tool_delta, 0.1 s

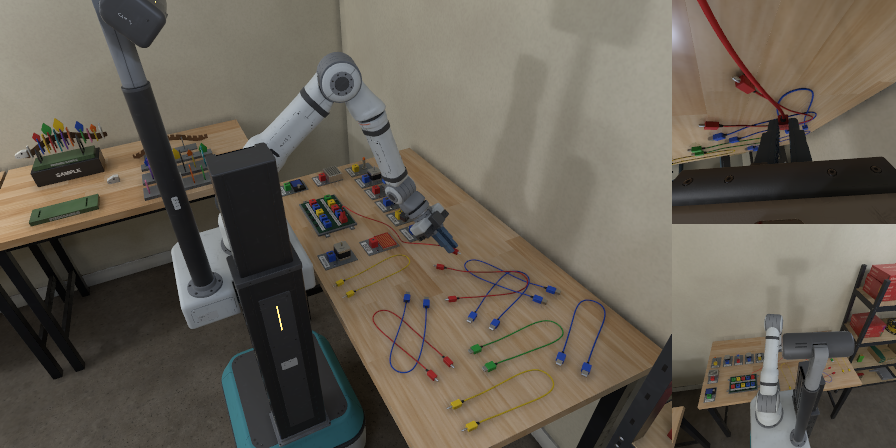R 271 841 988, 62 69 -38, 65 -18 74, 11. Base. Camera 910, -4 60 80, 100 7 0

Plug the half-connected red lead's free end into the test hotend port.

R522522461499500534489 B500500500
